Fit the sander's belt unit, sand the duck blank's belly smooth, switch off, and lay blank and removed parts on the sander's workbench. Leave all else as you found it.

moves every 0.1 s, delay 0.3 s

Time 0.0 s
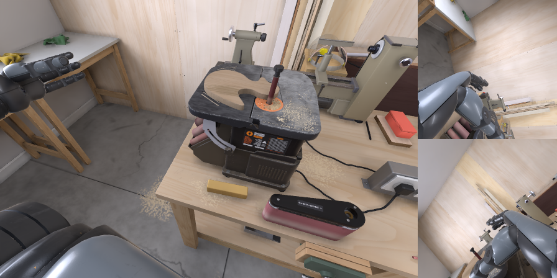C547 R589549303422500563561478576096t517487622i529606624m506607625r482607621e582619200 L426544347584485552545465418096t517513622i529394624m506393625r482393621e403601234 E527547

hold
R500498500 L500498500
R500493500e500493500 L500493500e500493500
R500487500e499486500 L500487500e501486500
R500481500e499481500 L500481500e501481500
R500476500e502478500 L500476499e498478501
R500473500e505477501 L500473500e496475502
R500476500e503478501 L500476500e498477501
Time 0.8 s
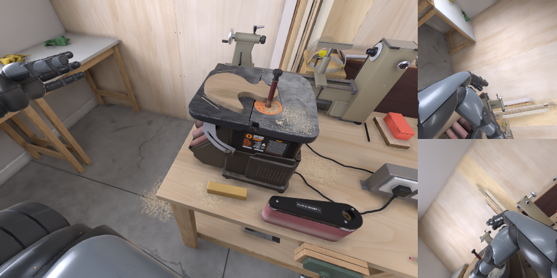C547 R589549303422500563561478576096t517487622i529606624m506607625r482607621e582620200 L426543347584485552545465418096t517513622i529394624m506393625r482393621e403602234 E527547

R500479500e500479500 L500479500e500479500
R500480500e499480500 L500480500e501480499
R500480499e499480500 L500480500e500480500
R500480499e500480500 L500480500e500480500
R500480500e500480500 L500480500e500480500
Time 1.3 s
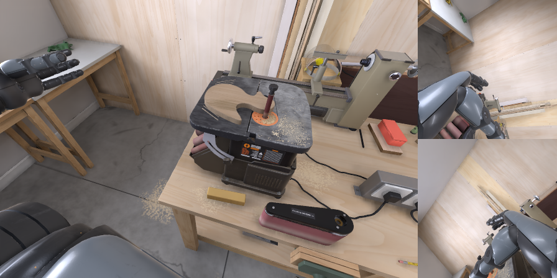C547 R589548303422501563561479576096t517487622i529606624m506607625r482607621e583620200 L426542347584485552545465418096t517513622i529394624m506393625r482393621e402601235 E527547

R500480500e499480500 L500480500e501480500
R500480500e499480500 L500481500e501480499
R500480500e500480500 L500480500e501480500
R500479500e501479500 L500479500e500479500
R500481500e498480499 L500481500e501480499
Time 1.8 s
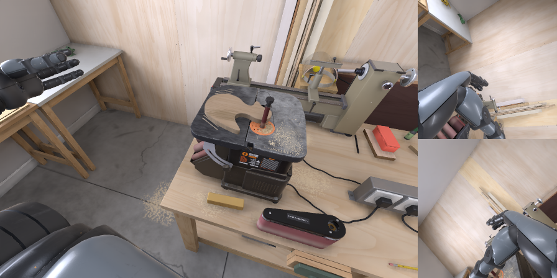C547 R589548303422501563561479576096t517487622i529606624m506607625r482607621e583620200 L426542347584485552545465418096t517513622i529394623m506393625r482393621e402601235 E527547

R500487500e494482498 L500487500e505484498
R500494500e495490498 L500493500e504491498
hold
hold
hold
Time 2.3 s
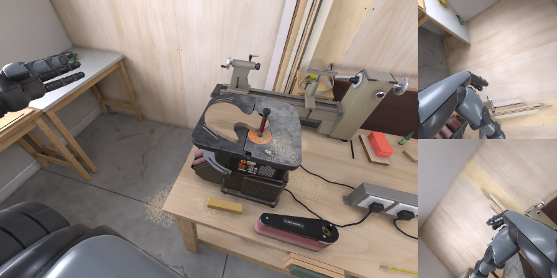C547 R589550303422501563561478576096t517487622i529606624m506607625r482607621e582620200 L426544347584485552545465418096t517513622i529394624m506393625r482393621e403602234 E527547

hold
L506493503500503489500
L512485508500506478500
L518478514500509467500
L521474517499512459500
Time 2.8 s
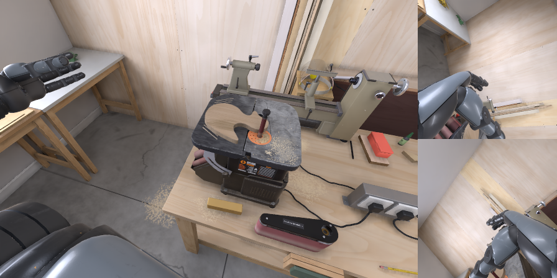C547 R589550303422500563561478576096t517487622i529606624m506607625r482607621e581619200 L426543347584484552544464418096t517513622i529394623m506393625r482393621e403601234 E527547

L521474518497514455500
L519476518495515455500
L517480518492517457500
L516483518490518458500
L516487520488518459500
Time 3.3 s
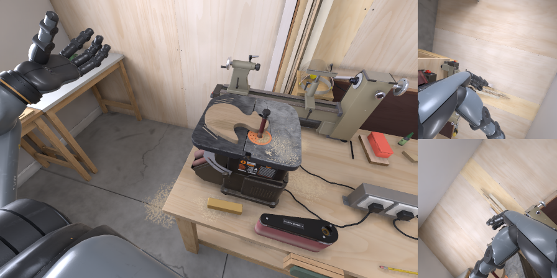C547 R589550303422501563561479576096t517487622i529606624m506607625r482607621e582619199 L435529354563431537492447415096t517513622i529394623m506393625r482393621e406609248 E527547

L517490522486519460500
L520494524484521461500
L523498524483522462500
L526502525481522463500
L530504525480523464500
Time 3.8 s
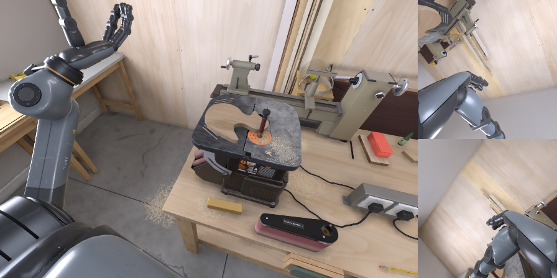C547 R589550303422501563561478576096t517487622i529606624m506607625r482607621e582619200 L442520365511410542428463441096t517513622i529394623m506393625r482393621e412613264 E527547

L535508525478523465500
L539511524477523467500
L544514522475523469500
L547516520474523471500
L549518516474521473500
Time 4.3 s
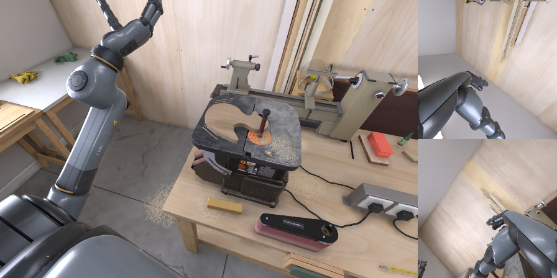C547 R589550303422501563561478576096t517487622i529606624m506607625r482607621e582619200 L458523380481437575402512485096t517513622i529394623m506393625r482393621e414611278 E527547

L549519512475520476500e512496523
L550521509475518478500e514497522
L550522505474516481500e513495521
L549523502473515483500e514496519
L549524499473514483500e518498517
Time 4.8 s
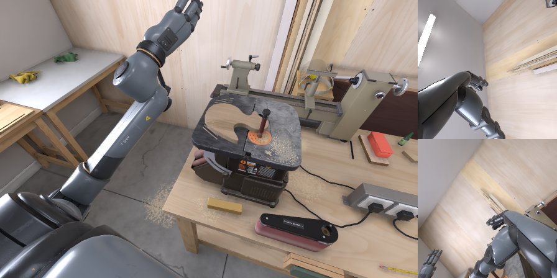C547 R589550303422500563561479576096t517487622i529606624m506607625r482607621e582619200 L484535390497487599419558505096t517513622i529394623m506393625r482393621e417607291 E527547

L547525496474512485500
L546527493473511487500
L545529490472509488500
L544531488472507490500
L541533486471505492500
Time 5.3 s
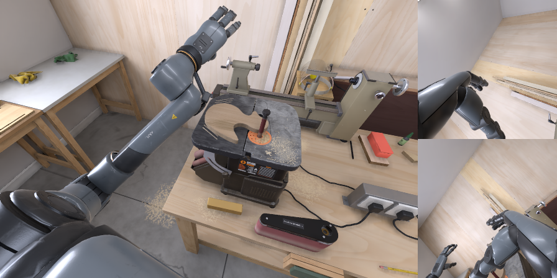C547 R589550303422501563561478576096t517487622i529606624m506607625r482607621e581619200 L511550390525533591441580488096t517513622i529394623m506393625r482393621e426607301 E527547

L537534485472503493500
L530529486476501495500
L521522489482500497500
L511512493490500498500
hold
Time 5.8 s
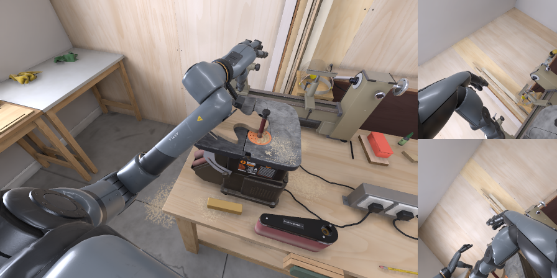C547 R589550303422500563561479576096t517487622i529606624m506607625r482607621e581619200 L534569383541568561451573452096t517513622i529394623m506393625r482393621e441609305 E527547

L499500500
hold
hold
hold
R500499500
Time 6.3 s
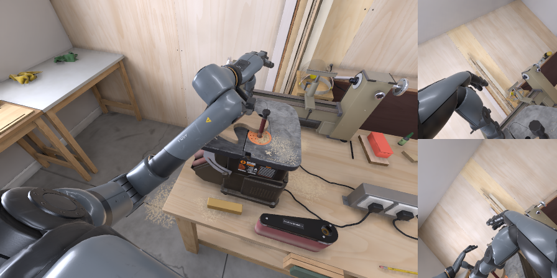C547 R589550303422501563561478576096t517487622i529606624m506607625r482607621e581619200 L538574380543574552453567443096t517513622i529394623m506393625r482393621e447611304 E527547

R498497500500499501500
R496495501500498504500
R494492503501497507500e504499503
R491487504501495509500e507498503
R489484504501494512500e509496505
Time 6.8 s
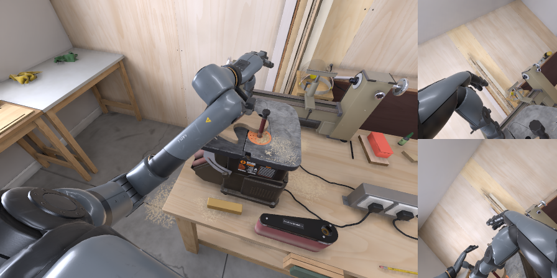C547 R589549303421499562561479577096t517487622i529606624m506607625r482607621e582619200 L538574380543574552453567443096t517513622i529394623m506393625r482393621e447611304 E527547

R487481505500492515500e509496506
R485479505499490518500e511495507
R483477506499489520500e512494508
R482477506498487523500e514493508
R482475507496485525500e515491510
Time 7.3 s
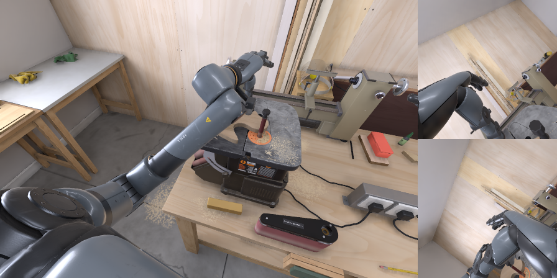C547 R583540305417481552554492583096t517487622i529606623m506607625r482607621e585617202 L538574380543574552453567443096t517513622i529394623m506393625r482393621e447611304 E527547

R482476507493484527500e516490511
R481477508491483529500e516489511
R481478509489482530500e517487511
R482480511487480531500e518485511
R482485513484479533500e518484511
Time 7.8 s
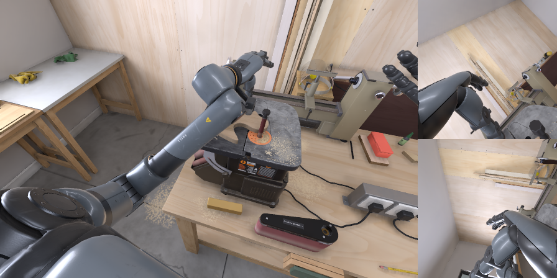C547 R573526308422446533527519594096t517487622i529606623m506607625r482607621e593613207 L538574380543574552453567443096t517513622i529394623m506393625r482393621e447611304 E527547

R483489516481479534500e518483511
R484493518478479534500e519481511
R485498521476479535500e519479510
R486503523473480536500e518477510
R487509524471481536500e518476509
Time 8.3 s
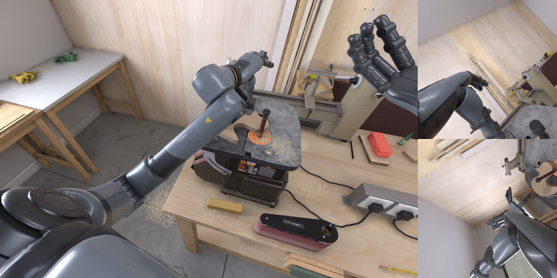C547 R565516315455416530470546584096t517487622i529606623m506607625r482607621e603605214 L538574380543574552453567443096t517513622i529394623m506393625r482393621e447611304 E527547

R489515525470483536500e518475507
R491521526468485536500e517473507
R494525526467487536500
R498529526467491537500
R502531525468495537500
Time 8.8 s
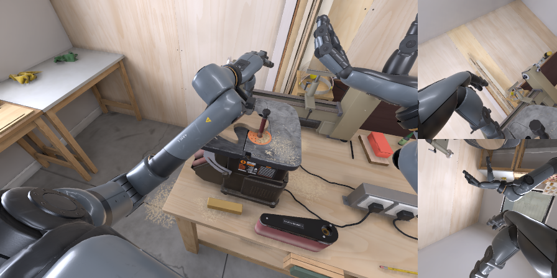C547 R559521329496424565416538539096t517487622i529606623m506607625r482607621e612593220 L538574380543574552453567443096t517513622i529394623m506393625r482393621e447611304 E527547

R507533523469498536500e513468504
R512534520471502536500e513466502
R518533518473506536500e511467501
R522533515476508535500e509469500
R526531511479511534500e507471499
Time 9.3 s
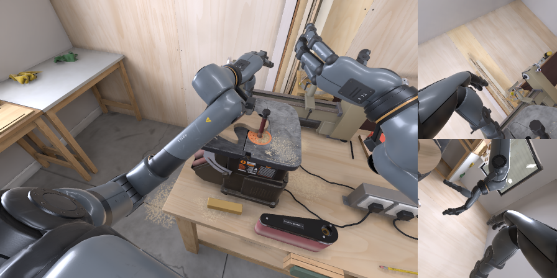C547 R562539344522481596403488520096t517487622i529606623m506607625r482607621e620578223 L538574380543574552453567443096t517513622i529394623m506393625r482393621e447611304 E527547

R530528508482514534500e506473497
R533525505485516533500e505473496
R535522503488517531500e504475495
R537519501491518528500e503477494
R538516498493518526500e502480495
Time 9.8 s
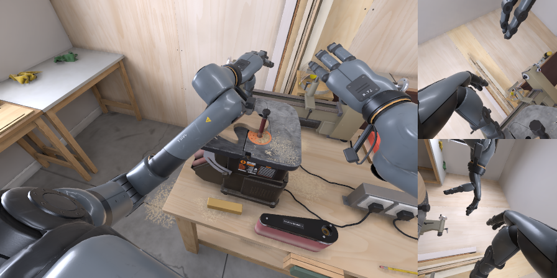C547 R576558351534538586434445551096t517487622i529606623m506607625r482607621e624563223 L538574380543574552453567443096t517513622i529394623m506393625r482393621e447611304 E527547

R537514496496518524500e502483494
R536511495498518521500e501483494 Le500500500
R534508494499517519500e500485494
R530506494500516517500e500488495 Le500500502
R527505494501514514500e499490497
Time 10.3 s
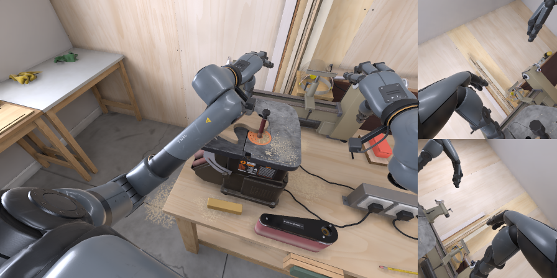C547 R597569349533565568488432572096t517487622i529606623m506607625r482607621e625552220 L538574380543574552453567443096t517513622i529394623m506393625r482393621e447611304 E527547

R523503493502512511500e499490497
R519504493502510509500e500495496
R515502495501508506500e500494498
R511501497501506504500
R505500498
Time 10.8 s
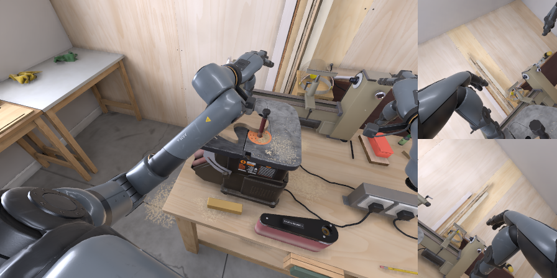C547 R612572346531573561526432569096t517487622i529606623m506607625r482607621e625545217 L538574380543574552453567443096t517513622i529394623m506393625r482393621e446611304 E527547

R501500499500501501500
R500500500
hold
hold
hold
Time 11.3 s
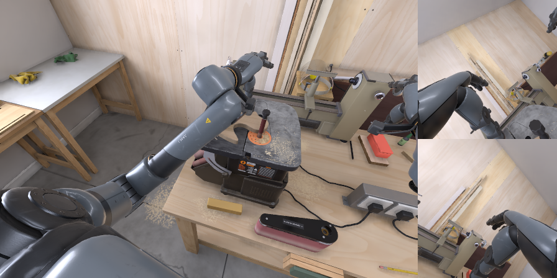C547 R616573344531574559535433566096t517487622i529606623m506607625r482607621e625544216 L538574380543574552453567443096t517513622i529394623m506393625r482393621e446611304 E527547

Le488493509
Le476484516
Le473480517
Le475478516
Le476476515
Le479476513
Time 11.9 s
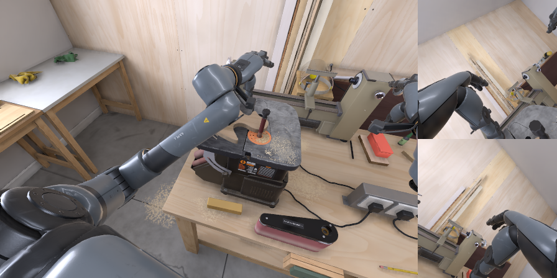C547 R616573344531574559535433566096t517487622i529606623m506607625r482607621e625544216 L538574380543574552453567443096t517513622i529394623m506393625r482393621e441607307 E527547

L500500500
hold
hold
hold
B500500502
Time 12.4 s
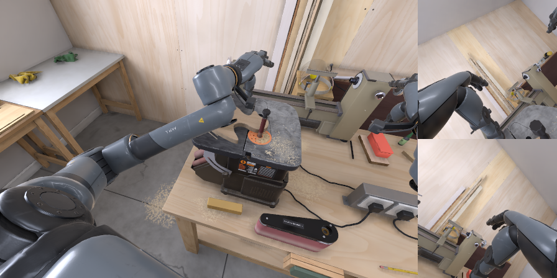C547 R616572344531574559534433566096t517487622i529606623m506607625r482607621e625544216 L538574380543574552453567443096t517513622i529394623m506393625r482393621e431596314 E527547

B500500506
B500500514
B500500522
R498500501 L498500501 B500500529
B500500535
B500500541
L499500500 B500500547
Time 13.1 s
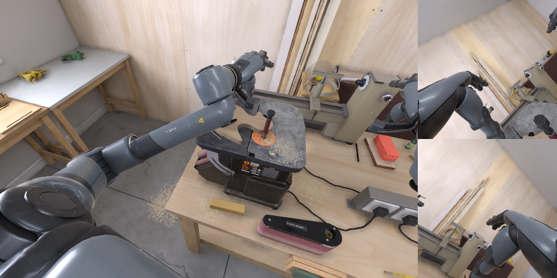C547 R615573344531574559535433566096t517487622i529606623m506607625r482607621e625544216 L538574380543574552453567443096t517513622i529394623m506393625r482393621e430597314 E527547

R499499500 B500500553
L499499500 B500500558
L498499500 B500500563
R499500501 B500500568
B500500573
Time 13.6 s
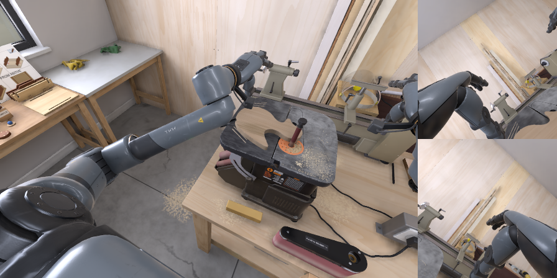C547 R615573345531574559535433566096t517487622i529606623m506607625r482607621e625544216 L538574380543574552453567443096t517513622i529394623m506393625r482393621e430596314 E527547

L499500500 B500500576
B500500579
B500500582
R499499500 B500500584
B500500585
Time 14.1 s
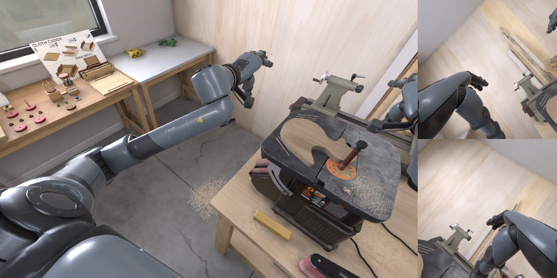C547 R615573345531574559534433566096t517487622i529606623m506607625r482607621e625544216 L537574380543574552453567443096t517513622i529394623m506393625r482393621e430596314 E527547

B500500586
B500500586
B500500585
B500500584
B500500582
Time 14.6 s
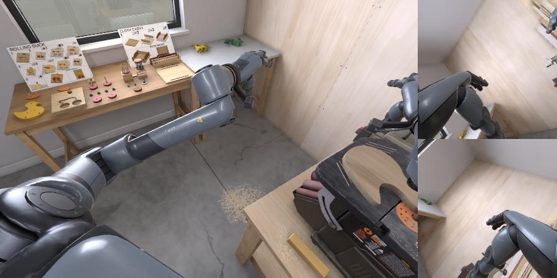C547 R615573345531574559534433566096t517487622i529606623m506607625r482607621e625544216 L537574380543574552453567443096t517513622i529394623m506393625r482393621e430596314 E527547

B500500580
B500500576
R500500499 B500500573
B500500569
B500500565
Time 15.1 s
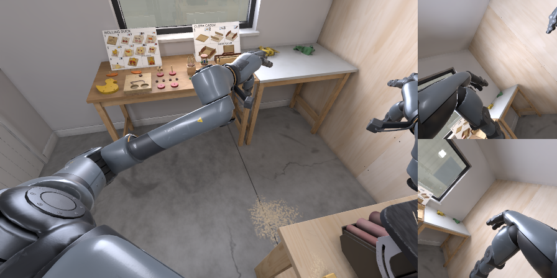C547 R615572345531574559534433566096t517487622i529606623m506607625r482607621e625544216 L537574380543574552453567443096t517513622i529394623m506393625r482393621e430596314 E527547

B500500559
B500500554
R501500498 L501500499 B500500548
B500500542
B500500535
